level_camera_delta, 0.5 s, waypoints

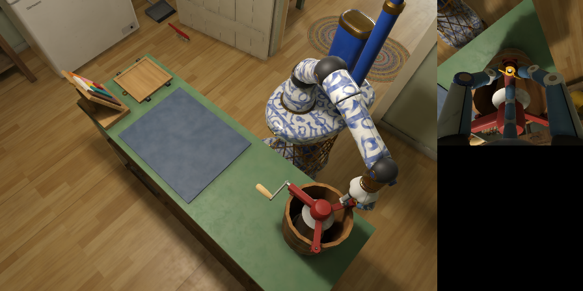R 417 1058 365, 0 100 1, -28 1 -96, 31, tips 0 -23 146, 20 12 146, -20 12 146. Base. Camera 1333, -4 87 49, 100 4 0

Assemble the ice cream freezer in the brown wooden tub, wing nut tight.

R501500504500544501501t500500500i499500500m500500500 B500500500
